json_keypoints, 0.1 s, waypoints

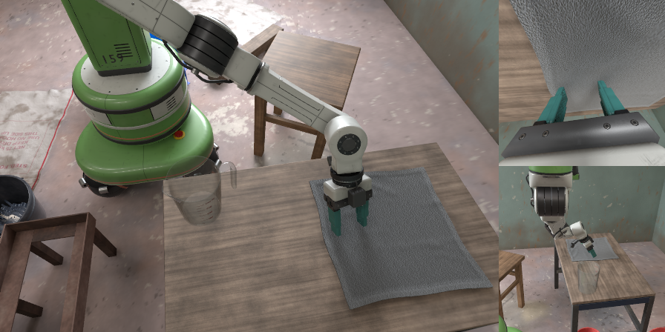R 663 564 27, 49 9 -87, -18 98 0, 59. Camera 934 279 723, -56 9 -82, 17 99 0
{"arm": {"points": [603.8, 552.9, 131.2, 670.0, 525.1, 27.2, 655.5, 602.8, 27.2]}}

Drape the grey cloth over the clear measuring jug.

{"arm": {"points": [604.5, 553.8, 122.8, 669.4, 525.4, 18.3, 655.0, 603.0, 18.0]}}
